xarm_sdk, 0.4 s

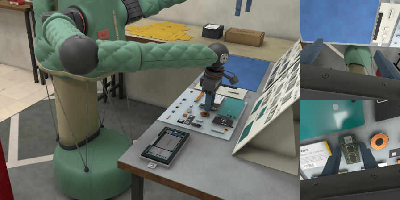R 771 -88 23, 0 -1 -100, 17 -99 0, 41. L 694 317 317, 0 0 -100, 0 -100 0, 110. Camera 1212 -1102 600, -52 72 -46, 80 60 3
right.set_servo_cartesian([770.6, -88.2, 22.9, 179.7, 0.1, 9.7])
right.set_gripper_position(318)
left.set_servo_cartesian([694.0, 316.5, 316.6, -180.0, 0.1, 0.0])
left.set_gripper_position(850)

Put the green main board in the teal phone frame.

right.set_servo_cartesian([770.7, -88.6, 22.6, 180.2, 0.2, 9.7])
right.set_gripper_position(294)
left.set_servo_cartesian([694.0, 316.4, 316.6, -179.9, 0.2, 0.1])
